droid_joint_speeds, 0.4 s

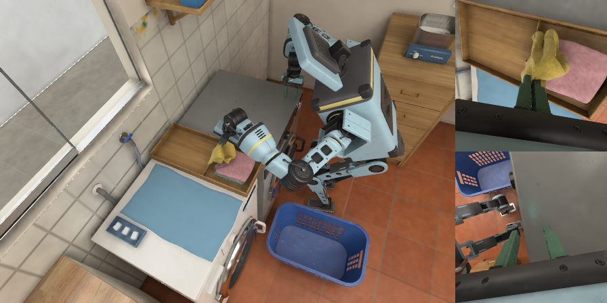R joints 137 35 -86 135 -75 75 18, 330 -54 938, -1 27 -96, 99 -12 -4, 40. L joints 150 65 -95 96 95 -86 112, 569 393 1038, 39 -7 -92, -91 15 -39, 4. Torso joints 321. Base. Camera 244 1070 2023, 24 -53 -82, -95 -28 -10

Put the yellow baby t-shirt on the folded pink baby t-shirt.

[0.00, 0.00, 0.00, 0.00, 0.00, 0.00, 0.00, 0.64, -0.03, 0.17, 0.01, 0.25, -0.06, 0.05, 0.07, 1.00, 0.000, 0.000, 0.000, 0.000]
